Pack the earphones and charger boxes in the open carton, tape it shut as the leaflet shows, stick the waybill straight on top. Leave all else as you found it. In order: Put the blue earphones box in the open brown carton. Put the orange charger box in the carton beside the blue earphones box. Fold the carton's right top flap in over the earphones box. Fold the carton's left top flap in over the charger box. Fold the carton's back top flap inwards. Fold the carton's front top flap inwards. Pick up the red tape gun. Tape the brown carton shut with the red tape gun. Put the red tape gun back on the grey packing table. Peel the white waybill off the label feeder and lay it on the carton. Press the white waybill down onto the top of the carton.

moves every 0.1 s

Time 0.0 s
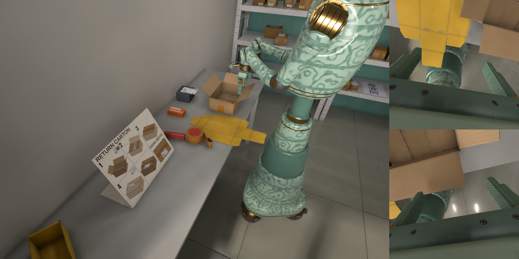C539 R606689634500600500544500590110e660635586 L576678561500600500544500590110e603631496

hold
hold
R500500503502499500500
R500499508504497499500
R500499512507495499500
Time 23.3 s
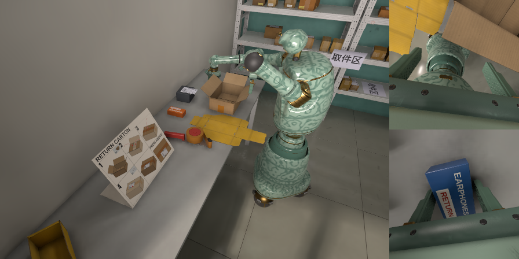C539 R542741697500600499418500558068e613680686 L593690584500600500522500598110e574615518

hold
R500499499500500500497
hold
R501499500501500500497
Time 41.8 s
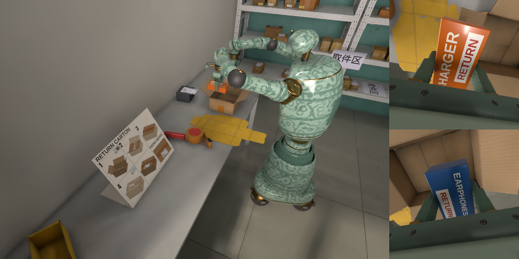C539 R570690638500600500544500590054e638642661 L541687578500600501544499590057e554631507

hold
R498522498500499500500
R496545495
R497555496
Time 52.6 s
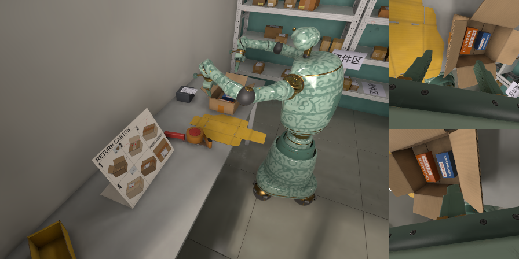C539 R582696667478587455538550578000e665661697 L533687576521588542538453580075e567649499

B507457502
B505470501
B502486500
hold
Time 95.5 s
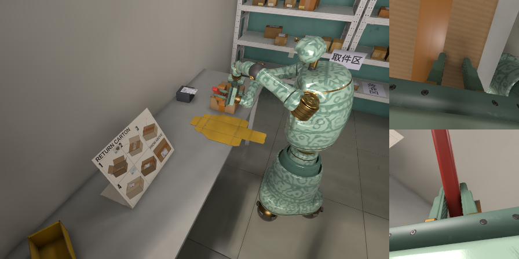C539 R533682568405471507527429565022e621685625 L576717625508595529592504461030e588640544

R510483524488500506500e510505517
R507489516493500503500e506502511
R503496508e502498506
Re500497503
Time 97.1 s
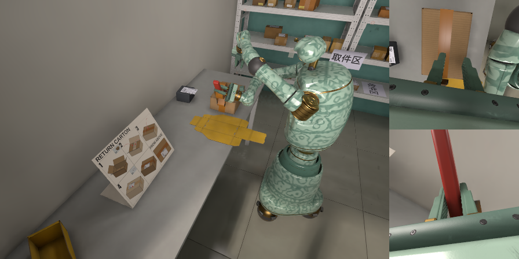C539 R533675569406468511530437572022e621686625 L576668620503596529586512450031e584627534

L489460472500507505500e491484477
L485468463501508506500e483484465
L482475455501510508500e478488456
L479485448501511508500e475493450
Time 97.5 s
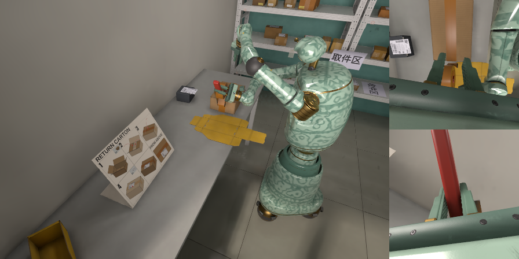C539 R533676569406468511530437572022e621686625 L569653603497595531576522439031e577621520

R500499500 L475491444500511508500
L474493440500511508500
R501495499 L475495439500511508500
R499474499 L477496439501512508500
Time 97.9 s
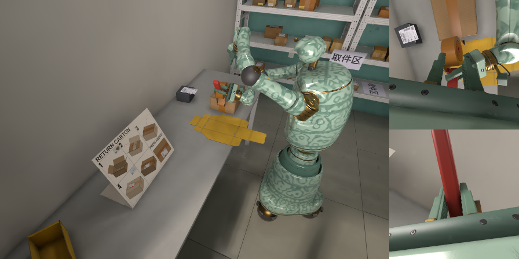C539 R533674569406468511530437572022e621686625 L558651579491594533563531429031e568622496

R498454500500501500500e493478503 L478499439500512508500
R498459505495503495500e494482500 L481502439500510507500
R499477513490507490500e497495497 L483506439500509506500
R499492522486509487500e500505495 L486510438500509506500
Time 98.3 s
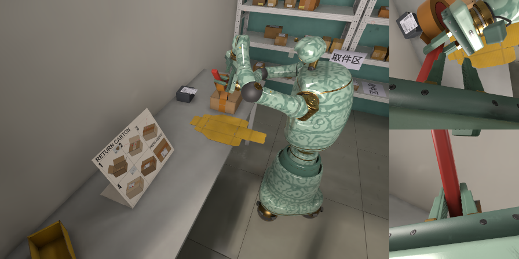C539 R532661573404479520529442576022e619680625 L550652553486592536548538421031e565629471

R499499528484510486500e501508496 L488514437500509506500
R499502535484511485500e502508498 L490515437500508506500
R499502539484511485500e502507500 L491516437499508505500
R499502543484511485500e502505501 L491516438499508505500
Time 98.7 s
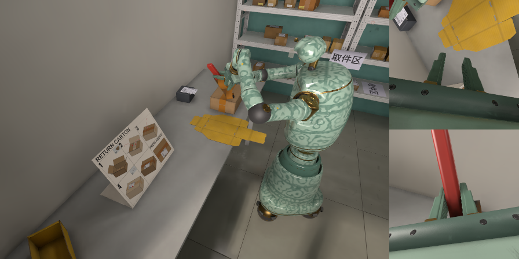C539 R531662588407506536530456585022e620684624 L546658527482591538535542416031e570640447

R499503546483511484500e501503501 L491515441500508505500
R499503548484511484500e501499502 L495510462500505503500
R500503550484511485500e500496502
R500503554483511485500e499493502 L501501499
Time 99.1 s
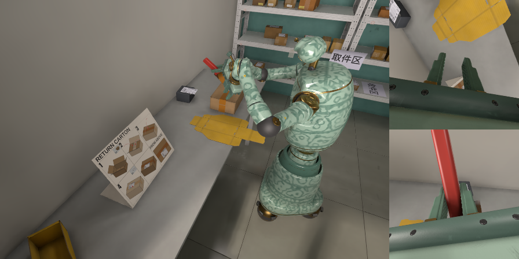C539 R531664606416533544534469589022e621684625 L544661514481590540528544415031e578647434

R500505552484511484500e497490501 L501500501499500500500
R501508546484511484500e495487499 L501500499
R502514542484511484500e495488498
R502524539484511485500e497491500
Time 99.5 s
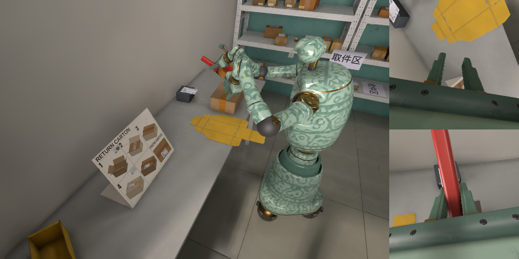C539 R531670628436564543543484589022e619680625 L544662514481590539528543414031e578647434

R503533536485510486500e499494501
R503545530485510486500e501499501
R504554524485509486500
R504560521486509486500
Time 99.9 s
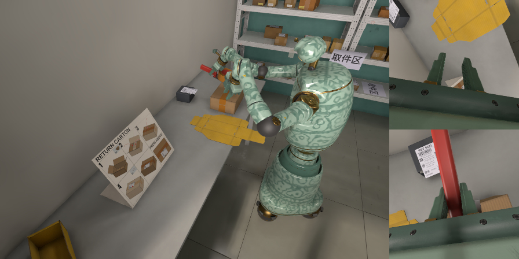C539 R532691640456583534553494584022e620679626 L544662514481590539528543414031e578647434

R504557518487508487500
R504535510491505492500
hold
hold
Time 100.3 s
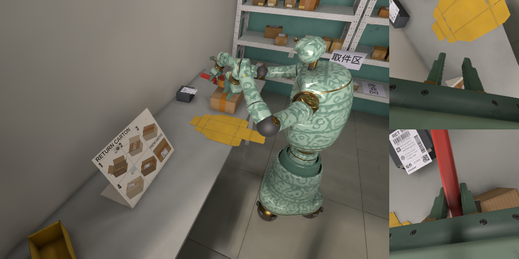C539 R533704644465590527558498581022e620680626 L544662515481590539528543414031e578647434

R501497499
R500498499500500498500 B500501501
B501507508
R501497499 B503518523
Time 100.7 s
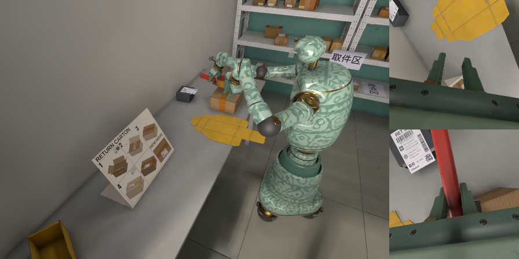C539 R530704640465590526557498582022e618679624 L544661512480590539529543415031e578647433

B505531540
R499498495500501499500 B506542554
B506551563
R502497498 B506555569
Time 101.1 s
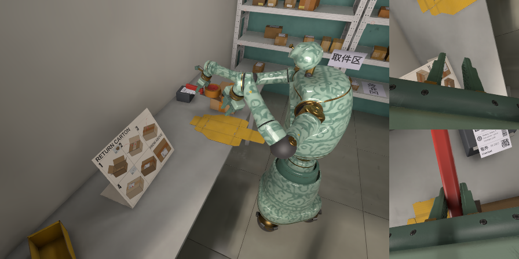C539 R507704604462590522545498589022e596679599 L539662478475590536541543420031e584647404

B506557571
B506554569
B506550563
B505540552
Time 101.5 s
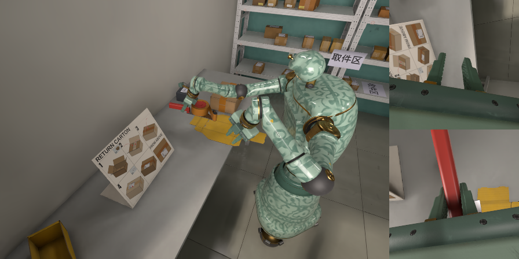C539 R483704540459590514525497597022e572679559 L541662424468590530557544431031e600647366

B504529537
B502516521
hold
R502499503499499498500
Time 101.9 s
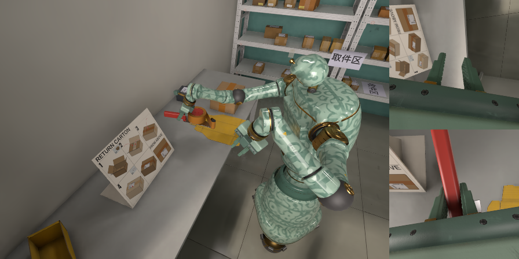C539 R479704525458590511520497598022e566679544 L544662413466590528561544434031e608647354

R502498502
R501497499500500499500
hold
hold
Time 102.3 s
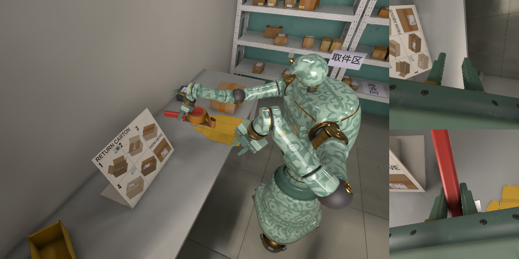C539 R479704525458590511520498598022e566679544 L544662413466590528561543434031e607647354

hold
hold
hold
R498522494499500499500
R494545489498499499500
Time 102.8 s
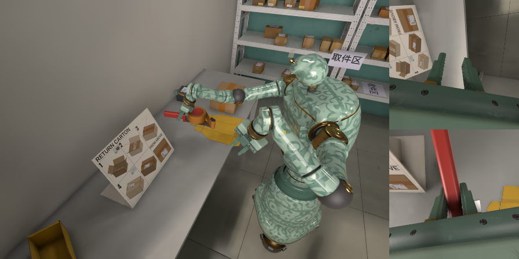C539 R479707525458590510520498598022e566679544 L544661413466590528561543434031e607647354

R493554488
R495549490499499499500
R499540494
R501532498
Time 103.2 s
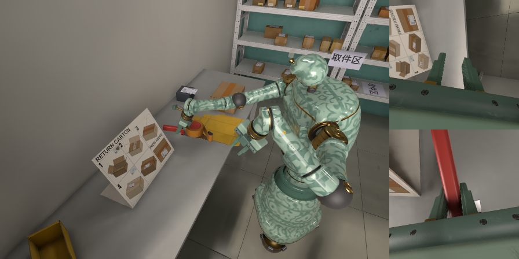C539 R476728521458590508519500598022e568684540 L544662413466590528561543434031e607647354

R501524499
R501519499
R502515500
R502512501
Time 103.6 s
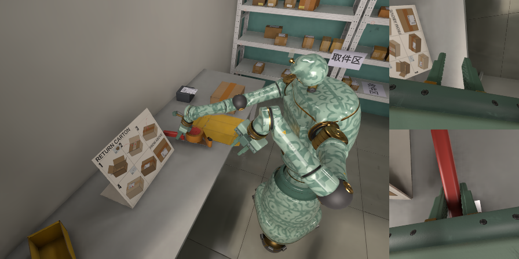C539 R476738520458590508518500598022e568685538 L544662413466590528561543434031e607647354

R502507500
hold
R501498500500500499500
hold
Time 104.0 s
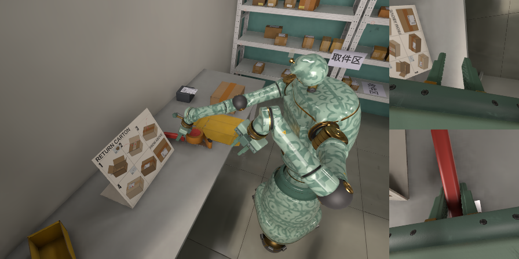C539 R476740520459591508518500598022e568685537 L544662413466590528561543434031e607647354

hold
hold
R502497500
R502498500
R502501500
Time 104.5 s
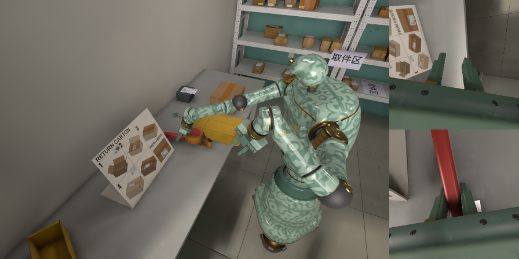C539 R476740521459591508518500598022e568685537 L544662413466590528561543434031e607647354

R502503500
R501497500
hold
hold
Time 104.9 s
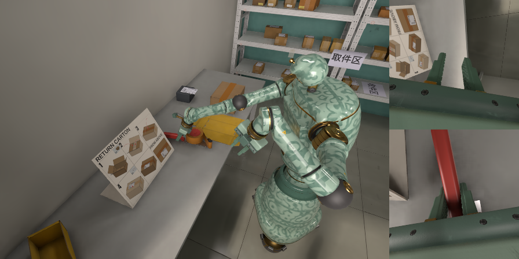C539 R476740520459591508518500598022e568685537 L544662413466590528561543434031e607647354

hold
hold
hold
R501500500500500500528
hold
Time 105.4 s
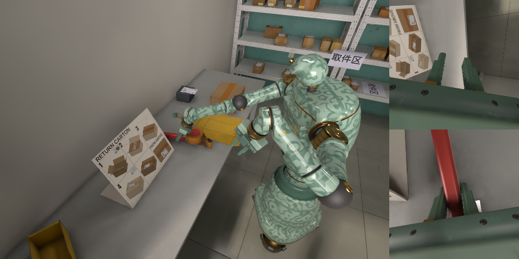C539 R476740520458591508518500598039e568685537 L544662413466590528561543434031e607647354

hold
hold
hold
R501499500
R501498500
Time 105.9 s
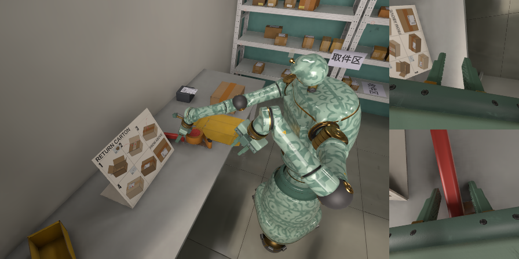C539 R476740520459591508518500598050e568685537 L544662413466590528561543434031e607647354

R508484498
R516467496
R522458502502499499500
R523462516506497497500
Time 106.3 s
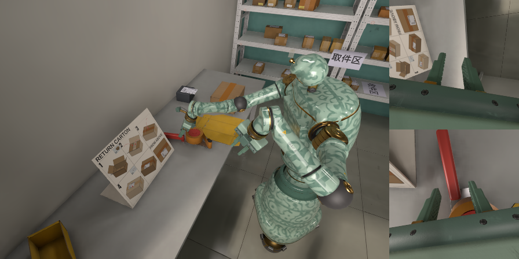C539 R482729520459591508518499598050e570691543 L544662413466590528561543434031e607647354

R521472532512495494500
R518484551518493491500
R516492564523492489500
R515495568525491489500e502499527
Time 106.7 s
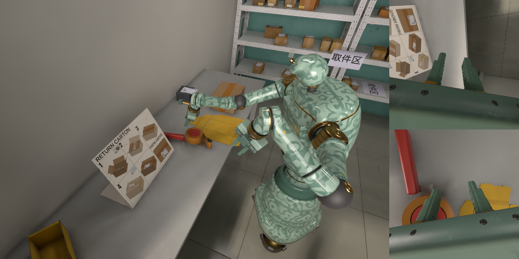C539 R490721542468590530505470595050e571693551 L544662413466590528561543434031e607647354

R515494567525490488500
R515494568525490488500
R515494568524491488500
R515493567524491489500
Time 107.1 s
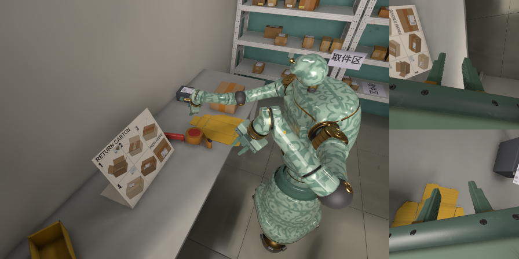C539 R495719567475581553487443581050e574694563 L544662413466590528561543434031e607647354

R515493567524491489500e512499538
R515493566525490489500e515496540
R514492567525490489500e517494540
R513492565524490489500e518493538
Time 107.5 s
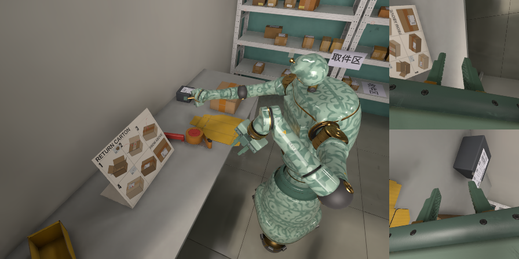C539 R501716595477562575466423553050e580692580 L544661413466590528561543434031e607647354

R512492564523491489500e520491538
R512492564524491489500e522489537
R511493553520492491500
R507496529511495495500
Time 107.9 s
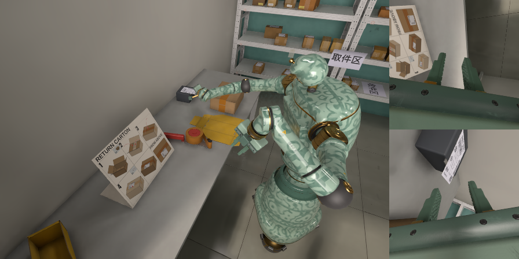C539 R506712623474537589448417519050e588688594 L544661413466590528561543434031e607647354

R502498508
hold
hold
R501510507500502500482
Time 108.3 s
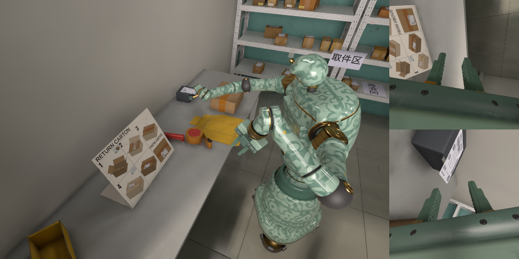C539 R506713623474536590447417518050e589688596 L544662413466590528561543434031e607647354

R501520514
R500521517500502500500
R499516516499502500500
R498509515
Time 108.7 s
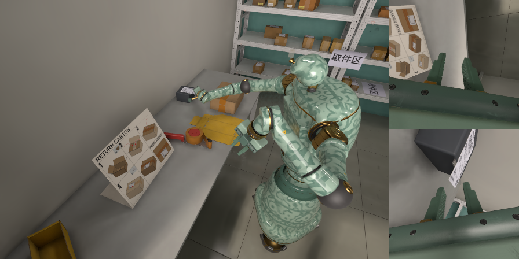C539 R506720630477536590447417520032e589689594 L544662413466590528561543434031e607647354

R497504515
R497502516
R497502515
R498500509
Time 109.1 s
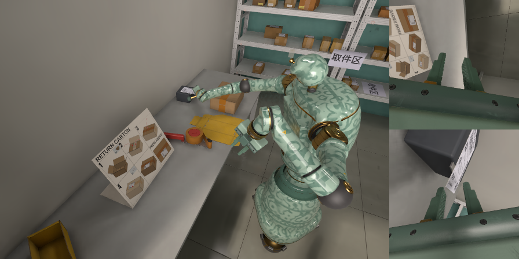C539 R504722637477537590447417520032e588688594 L544662413466590528561543434031e607647354

hold
R501499500
hold
hold
hold
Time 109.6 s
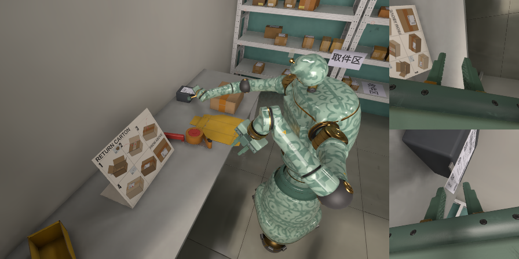C539 R504722637477537590447417520032e588688594 L544662413466590528561543434031e607647354

hold
hold
R501500500
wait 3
R500499500500500500468 L488510515503492493540
L475521530506484486540
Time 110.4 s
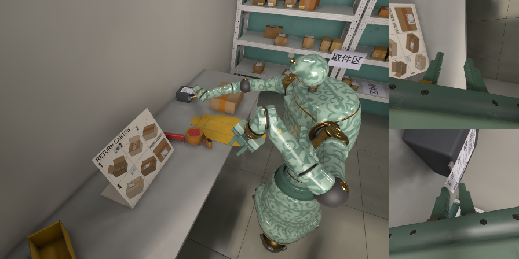C539 R504722637477537590448417520017e588688594 L542663415468591528565542437039e605647355

L469526538508481484540
L469525538508481484521
L469525539508481483500
R500504501499500499500 L468525539508481484500
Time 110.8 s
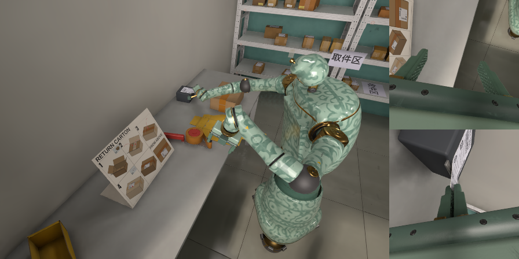C539 R504720637477535591449416519002e588688594 L528675432485594532590526466090e588646367

R502497500 L468525540508480484500
R504487499 L468524539508480484500
R508475497 L470523539508480484500
R511463494e509487514 L473521535508482485500
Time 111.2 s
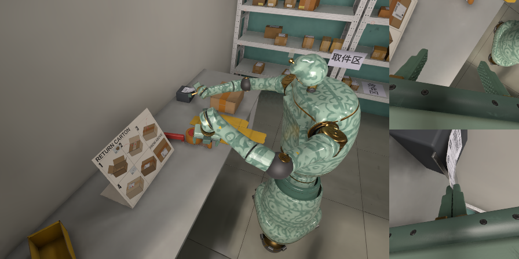C539 R506713636477536590448417520000e589687597 L514686448497592540600505495090e574649383

R510457488500497499500 L483513523505488491500
R508459477499492500500
R504470458499484501500
R500485442499476502500 L501499499
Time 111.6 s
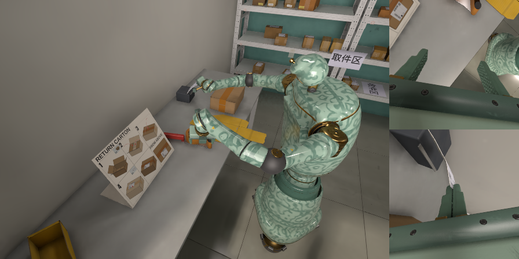C539 R508699623461536585446416511000e595682604 L511688452499591542600500502090e570650389

R498494433499472502500e515498512
R498496432498472502500e512496510
R498496429498471502500e508497506
R499496428498471502500e505498504
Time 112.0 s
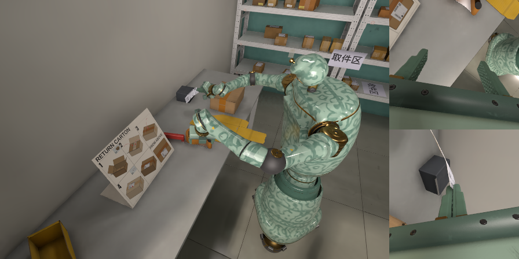C539 R507697594429536561449415491000e600682608 L511688452499591542600500502090e570650389

R499496428498471502500
R499495428498471502500
R500495426498470502500
R501495426498470502500
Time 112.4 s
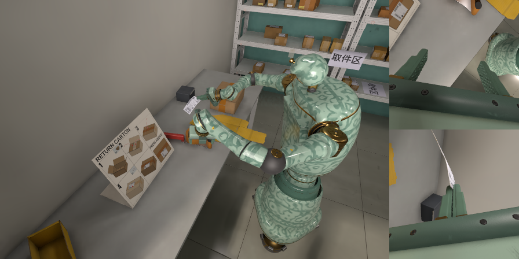C539 R506695564410535527458413473000e600682607 L511688452499591542600500502090e570650389

R502495425498470502500e492498495
R503495426498470502500e490497494
R504494426498470503500e488498492
R504494426498470503500
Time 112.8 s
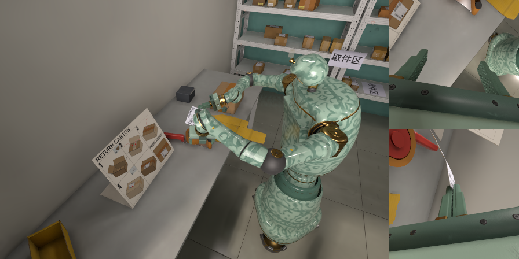C539 R507693538406532492473412462000e596681604 L511689452499591542600500502090e570650389

R505494426498470502500
R506493426498470502500
R507494427498470502500
R507494431498472502500
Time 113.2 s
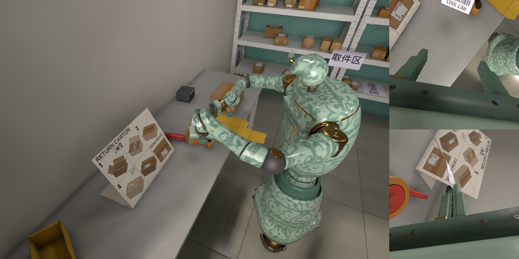C539 R509691504419529450495410457000e587681597 L511688452499591542600500502090e570650389

R506496456498481502500
hold
R502499498
hold
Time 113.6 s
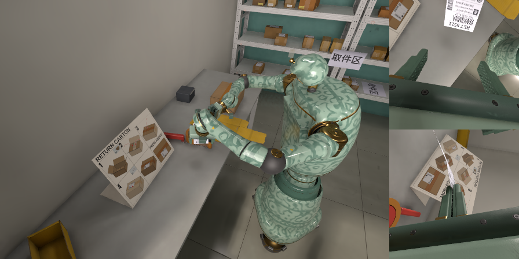C539 R510690497424527440501409458000e584680594 L511688452499591542600500502090e570650389

hold
hold
B499498499
B497493495
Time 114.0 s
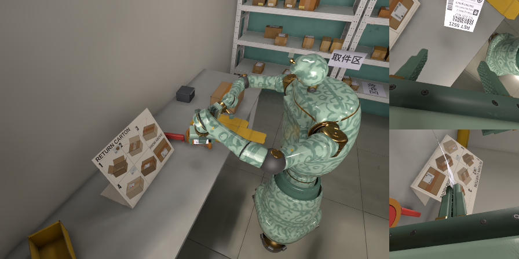C539 R510690497425527440501409458000e584680594 L511689452499591542600500502090e570650389

B494486490
B491479484
B488472480
B484466475
